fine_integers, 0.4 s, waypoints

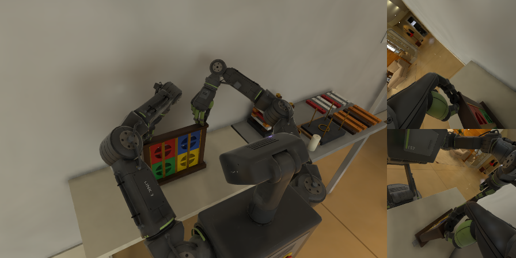R 520 -138 1044, 1 0 -100, -43 90 0, 17, tips 15 32 124, 24 65 125, 6 64 125, -10 40 64, -21 39 58. L 517 130 1045, -1 0 -100, -12 -99 0, 19, tips 15 -28 124, 24 -62 126, 6 -61 125, -10 -40 65, -21 -39 59. Base. Camera -190 346 1736, 64 -40 -66, -49 -87 5
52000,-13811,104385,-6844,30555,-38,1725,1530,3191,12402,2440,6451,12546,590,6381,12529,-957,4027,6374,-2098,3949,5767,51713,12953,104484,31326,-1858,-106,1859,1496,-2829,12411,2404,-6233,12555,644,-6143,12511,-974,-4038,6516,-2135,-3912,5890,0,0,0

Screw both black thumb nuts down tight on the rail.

51984,-13796,104474,-641,31308,-6,159,1627,4672,11908,2225,5369,12248,564,5481,12178,-952,4012,5920,-2088,3948,5490,51769,12962,104476,30298,-8037,-2,275,1579,-4242,12060,2236,-5365,12328,555,-5576,12240,-972,-4036,6087,-2055,-3963,5479,0,-2,-3
